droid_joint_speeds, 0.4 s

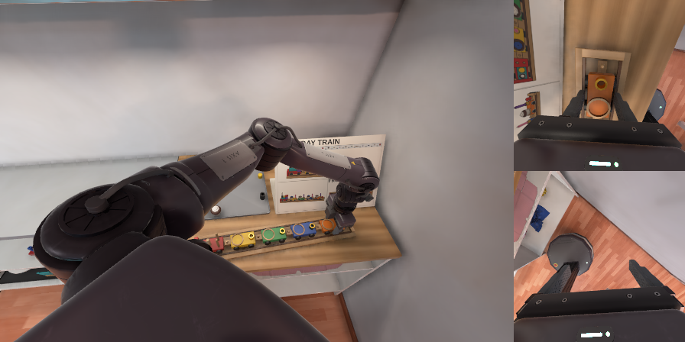R joints 27 122 -29 145 -67 17 133, 264 -362 271, 0 0 -100, 0 -100 0, 110. L joints 78 10 -110 57 -64 2 101, 557 76 40, 1 -1 -100, -61 -79 0, 54. Torso joints 771. Base. Head 42 48. Camera 113 51 721, 49 45 -74, 67 -74 0

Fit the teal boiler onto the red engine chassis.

[0.00, 0.00, 0.00, 0.00, 0.00, 0.00, 0.00, 0.00, 0.03, 0.02, 0.02, 0.04, -0.03, 0.00, 0.01, 0.50, 0.000, 0.000, 0.000, 0.000, 0.00, 0.00]
